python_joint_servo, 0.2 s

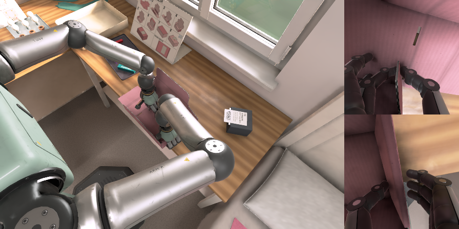R joints 83 24 -113 99 -68 -14 -100, 477 -122 816, 5 -6 -100, -10 -99 6, 34, tips 0 -34 146, 23 18 144, 0 18 144, -23 17 144. L joints 76 18 -103 78 -71 -10 68, 537 94 799, 0 1 -100, -14 99 1, 0, tips 0 4 143, 23 -62 146, 0 -11 142, -23 -65 146. Torso joints 778. Base. Camera 227 -364 1696, 36 33 -87, 72 -69 3
right.servo_j([1.456, 0.418, -1.967, 1.723, -1.192, -0.239, -1.739])
right.gripper.move(0.034)
right.move_thumb(0.000, -0.034, 0.146)
right.move_index(0.023, 0.018, 0.144)
right.move_middle(0.000, 0.018, 0.144)
right.move_ring(-0.023, 0.017, 0.144)
left.servo_j([1.333, 0.322, -1.794, 1.359, -1.237, -0.166, 1.181])
left.gripper.move(0.000)
left.move_thumb(0.000, 0.004, 0.143)
left.move_index(0.023, -0.062, 0.146)
left.move_middle(0.000, -0.011, 0.142)
left.move_ring(-0.023, -0.065, 0.146)
torso.move(0.778)
base.move(0.000, 0.000, 0.000)

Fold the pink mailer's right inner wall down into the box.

right.servo_j([1.457, 0.417, -1.967, 1.718, -1.193, -0.234, -1.744])
right.gripper.move(0.016)
right.move_thumb(0.000, -0.028, 0.145)
right.move_index(0.023, 0.005, 0.141)
right.move_middle(0.000, 0.006, 0.141)
right.move_ring(-0.023, 0.004, 0.141)
left.servo_j([1.313, 0.285, -1.823, 1.312, -1.236, -0.186, 1.180])
left.move_thumb(0.000, -0.011, 0.137)
left.move_index(0.023, -0.056, 0.148)
left.move_middle(0.000, 0.011, 0.132)
torso.move(0.777)
